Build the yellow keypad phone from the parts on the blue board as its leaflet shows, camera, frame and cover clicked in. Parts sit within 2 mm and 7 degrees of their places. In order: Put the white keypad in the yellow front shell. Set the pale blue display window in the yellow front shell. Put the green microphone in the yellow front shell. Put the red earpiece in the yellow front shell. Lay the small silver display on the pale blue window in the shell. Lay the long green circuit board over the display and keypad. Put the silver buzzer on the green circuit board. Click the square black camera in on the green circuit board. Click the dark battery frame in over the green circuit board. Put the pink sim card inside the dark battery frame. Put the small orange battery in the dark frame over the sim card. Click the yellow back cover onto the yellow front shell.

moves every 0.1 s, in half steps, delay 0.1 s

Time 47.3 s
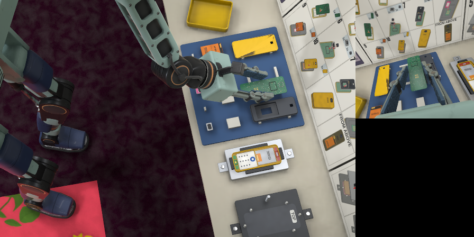C570 R532828389574566514519500402044e444706407

R486494393
R488500395
R488508397500500502500
R487516407
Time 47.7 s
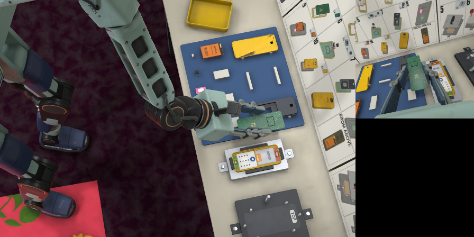C570 R529826363574566515520500402044e444707391

R488522422
R493524447
R498522471
R499516487
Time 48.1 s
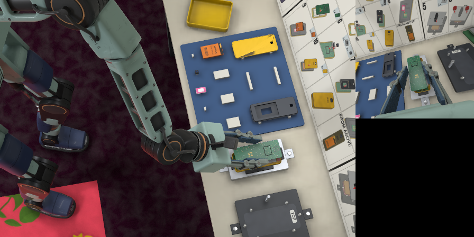C570 R527831348573567515520501402044e445713381

R499510496
R500508500
R500506500
hold
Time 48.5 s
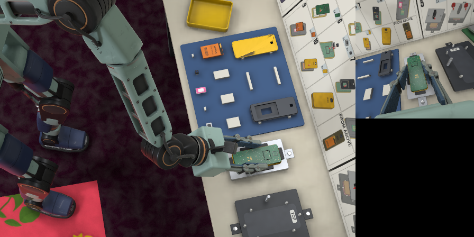C570 R527834347573567515520500402044e446715379

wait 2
R500500502
R500502502
hold
R500504500
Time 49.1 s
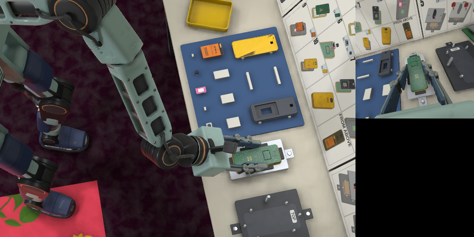C570 R527834347573567515520500402044e446716379

hold
hold
hold
R500498500
hold
